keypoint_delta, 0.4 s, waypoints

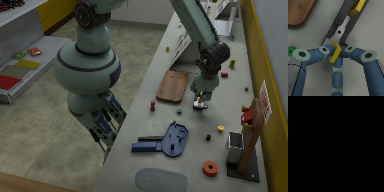R 244 634 818, 3 94 35, 97 6 -23, 3, tips 0 -11 146, 6 7 143, -5 7 144. Base. Camera 704, 0 62 79, 100 0 0

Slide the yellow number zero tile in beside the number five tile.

R501508511493502494502503491t500520487i482487486m518486485 B499500500
